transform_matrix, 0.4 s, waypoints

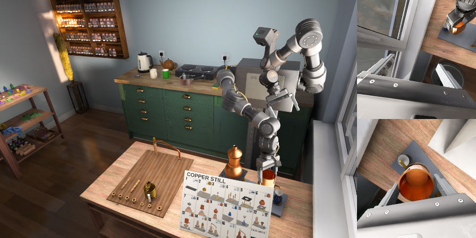R 552 121 172, 9 11 -99, 78 -62 0, 87. L 323 149 437, 22 55 -80, 9 -83 -55, 110. Base. Camera 1531 162 1079, -76 -42 -51, -44 89 -7
right matrix: 0.614 0.785 0.087 0.552 0.777 -0.620 0.109 0.121 0.139 0.000 -0.990 0.172; gripper: 0.087
left matrix: 0.971 0.089 0.222 0.323 -0.050 -0.832 0.552 0.149 0.234 -0.547 -0.804 0.437; gripper: 0.110
base: 0.000 0.000 0.000

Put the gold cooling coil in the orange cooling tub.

right matrix: 0.613 0.785 0.087 0.553 0.777 -0.620 0.110 0.118 0.141 0.000 -0.990 0.200
left matrix: 0.971 0.089 0.222 0.323 -0.050 -0.832 0.552 0.149 0.234 -0.548 -0.803 0.437
